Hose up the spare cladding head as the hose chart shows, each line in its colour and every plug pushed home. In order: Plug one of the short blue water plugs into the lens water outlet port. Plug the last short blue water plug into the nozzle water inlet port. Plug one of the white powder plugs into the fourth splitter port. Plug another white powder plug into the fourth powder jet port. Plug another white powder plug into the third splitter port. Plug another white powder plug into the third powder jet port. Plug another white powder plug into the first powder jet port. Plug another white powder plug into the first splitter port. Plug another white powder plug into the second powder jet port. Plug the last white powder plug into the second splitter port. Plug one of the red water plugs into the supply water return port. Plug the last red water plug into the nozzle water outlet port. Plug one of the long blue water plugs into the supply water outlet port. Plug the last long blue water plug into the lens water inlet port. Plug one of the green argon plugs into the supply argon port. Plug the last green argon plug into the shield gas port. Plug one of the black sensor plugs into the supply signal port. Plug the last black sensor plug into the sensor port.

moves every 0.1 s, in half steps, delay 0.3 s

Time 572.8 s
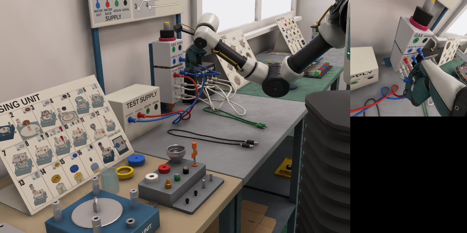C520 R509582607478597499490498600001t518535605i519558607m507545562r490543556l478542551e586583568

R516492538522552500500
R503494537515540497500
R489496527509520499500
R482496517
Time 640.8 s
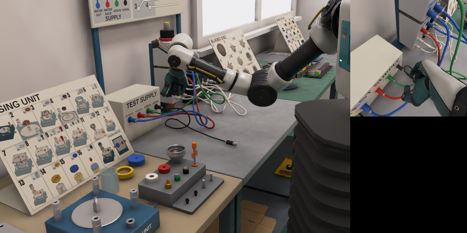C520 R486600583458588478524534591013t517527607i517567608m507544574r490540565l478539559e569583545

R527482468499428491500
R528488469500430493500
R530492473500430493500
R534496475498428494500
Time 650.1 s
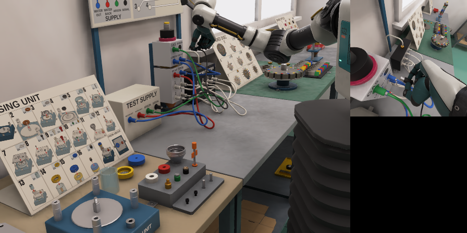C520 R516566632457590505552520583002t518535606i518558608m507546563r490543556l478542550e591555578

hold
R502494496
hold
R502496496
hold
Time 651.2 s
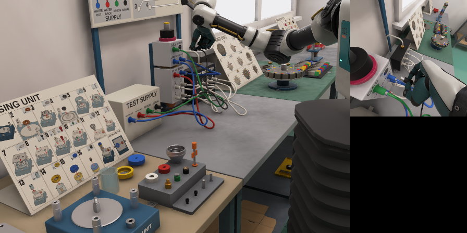C520 R516566632457590505552520583002t518535606i518558608m507546563r490543556l478542550e590555578

R476496511
R487494509
R493496504
R494496502
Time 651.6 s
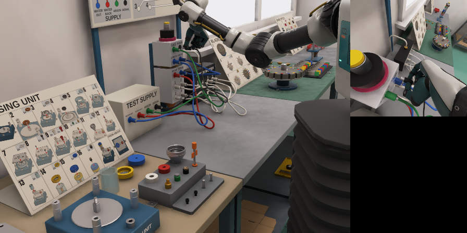C520 R509566637460592502553521582002t518535606i518558608m507546563r490543556l478542550e572556570

R492496503
R492496503
hold
hold
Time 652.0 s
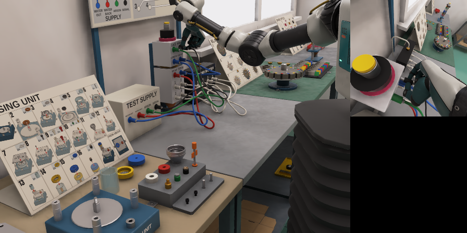C520 R507566638460592503553521582002t518535606i519557608m507546563r490543556l478542550e567554567

hold
R497496499500502500500
R496496501499506498500
R493496500499506498500
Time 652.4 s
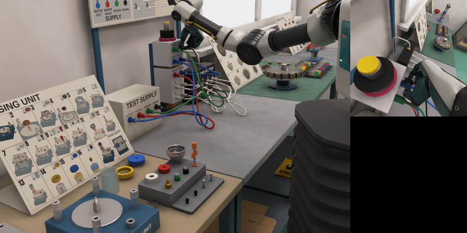C520 R506566639460592503553520582002t517535606i518558608m507546563r490543556l478542550e565553567

R492496503500506500500
R489496505500508500500
R486496504499510498500
R483498504499510498500
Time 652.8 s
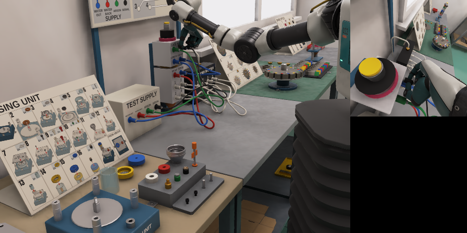C520 R505566639461592504556520580002t517535606i518558608m507546563r490543556l478542550e563551565

R483498504499508498500
R487498502500506500500
R487498502500504500500
R487498502
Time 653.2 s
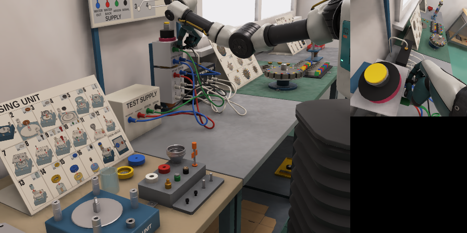C520 R504566640463593505562520576002t515535606i518558608m507546563r490543556l478542550e558546563

hold
R487498502
R487498502501500502500
hold
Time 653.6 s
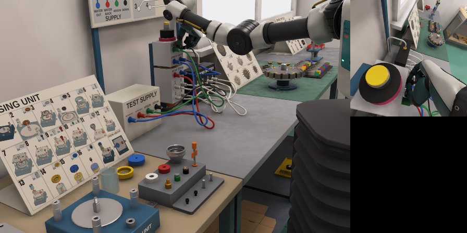C520 R504566640464593506564520574002t514535606i518558608m507546563r490543556l478542550e555544562

hold
R494500499501490502500t505517491i504482488
R501500497502482503500t502506497i501493497
R505500497502480503500t500499500i500501500
R505498497501486502500t499497500i500503500
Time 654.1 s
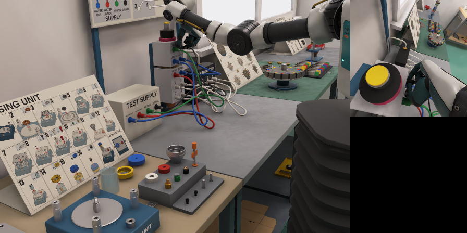C520 R504566640463593506564520574002t514535606i518558608m507546563r490543556l478542550e555544562

R503494498497502499500t499495500i500505500
R504486499496512498500
R512476497500502500500
R524468493504486502500t501500500i499502500m500499505r500499502l500500503
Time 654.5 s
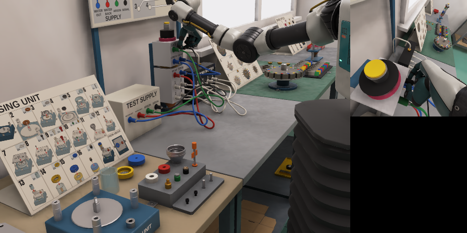C520 R504566640461592504555520581006t514532606i518560608m507546563r490543556l478542550e562550565

R547450488506486501500t503501500m500499506r500498506l500499503
R562432480508492497500t503495500i499506499m500500506r500498504l501498506
R558412485519492492500t501489502i499510499m500500505r500498506l500499503
R547400495527492487500t500490502m500499505r500499505l501498503
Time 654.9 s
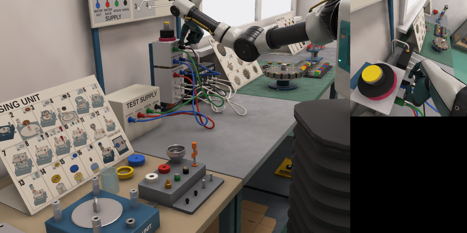C520 R507561640461592504554520582010t514530606i518564608m507545566r490543557l478542552e563550567

R540394499530494484500t500495500r500499505l501499503
R537392502530496484500r500500502
R542392501529498483500r500500501
R544394497528502481500l500500501
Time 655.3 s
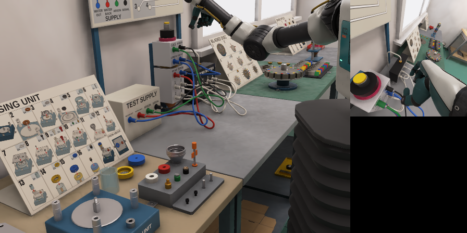C520 R519542639466593516550503587024t516520608i516574607m507544573r490540564l478539557e572550572

R544394494527504482500l500500501
R543396493524504482500m500500501
R540406492522504483500
R535422491517506486500
